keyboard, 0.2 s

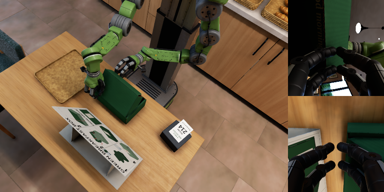R -138 969 520, -1 98 -19, 63 15 76, 3, tips 18 -10 146, 18 10 147, -18 11 147, -18 -9 147. L -20 913 629, -62 -23 -75, 14 -97 18, 0, tips 18 6 146, 18 -7 145, -18 -5 145, -18 8 146. Base. Camera 1084, 11 88 47, 99 -12 0

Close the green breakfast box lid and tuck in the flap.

R> d12 r27 w13 i1
